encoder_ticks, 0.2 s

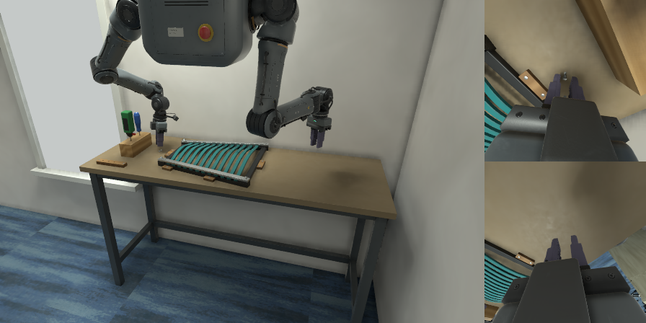R joints -14 -7 27 115 4 -99 7, 301 -391 152, 0 0 -100, -61 -79 0, 23. L joints 16 50 -43 81 -70 -39 -128, 340 408 48, -10 9 -99, 71 70 -1, 21. Torso joints 624. Base. Camera -970 -414 641, 87 25 -42, 27 -96 0
1883,1970,2352,3361,2092,918,2122,23,2231,2615,1563,2964,1256,1604,588,21,624,0,0,2048

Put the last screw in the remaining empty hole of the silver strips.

1883,1970,2353,3362,2092,918,2122,23,2250,2575,1538,2905,1297,1590,545,21,624,0,0,2048
